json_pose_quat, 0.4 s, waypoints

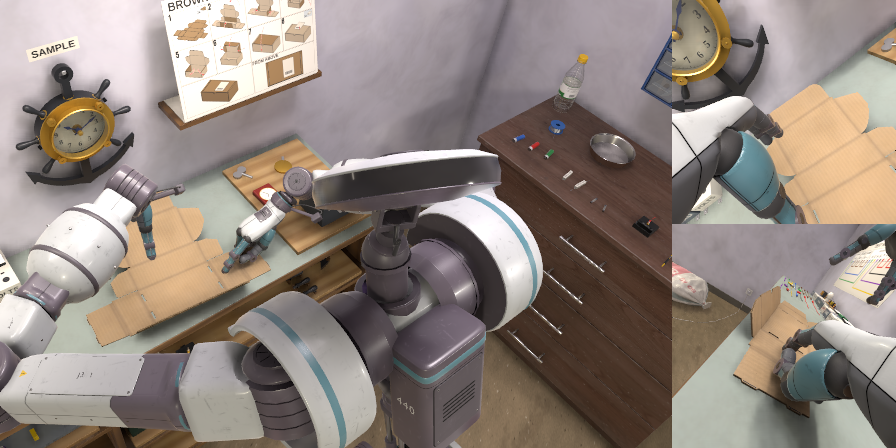R 617 -118 -10, 0 28 -96, 8 96 28, 0, tips 45 95 117, 40 138 149, 7 50 80. L 690 137 184, -13 1 -99, -98 13 13, 119, tips 21 14 152, 30 -130 154, 6 -130 155. Base. Camera -292 508 1367, 47 -49 -74, -63 -77 11
{"right": {"position": [0.617, -0.118, -0.010], "rotation": [0.004, -0.038, -0.989, -0.142], "gripper": 0.000, "thumb": [0.045, 0.095, 0.117], "index": [0.040, 0.138, 0.149], "middle": [0.007, 0.050, 0.080]}, "left": {"position": [0.690, 0.137, 0.184], "rotation": [0.046, 0.659, -0.750, -0.046], "gripper": 0.119, "thumb": [0.021, 0.014, 0.152], "index": [0.030, -0.130, 0.154], "middle": [0.006, -0.130, 0.155]}, "base": [0.000, 0.000, 0.000]}

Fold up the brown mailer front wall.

{"right": {"position": [0.614, -0.120, -0.028], "rotation": [0.002, -0.033, -0.994, -0.102], "thumb": [0.045, 0.096, 0.117], "index": [0.038, 0.111, 0.155], "middle": [0.007, 0.050, 0.081]}, "left": {"position": [0.721, 0.185, 0.207], "rotation": [0.162, 0.669, -0.705, -0.170], "gripper": 0.118}}
